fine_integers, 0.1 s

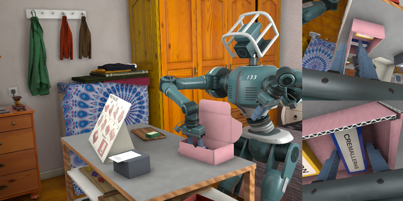R 403 -48 24, -18 -1 -98, 5 -100 0, 52. L 322 228 211, 3 -58 -82, 100 6 0, 24. Base. Camera 1399 977 503, -58 -80 -16, -81 59 -5
40288,-4826,2354,31216,840,-2799,5223,32163,22809,21118,18124,19141,-5722,2439,0,0,0

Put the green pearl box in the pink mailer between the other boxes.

40431,-4585,3354,31235,837,-2772,5223,32149,22784,21114,18125,19140,-5719,2439,-3,13,3
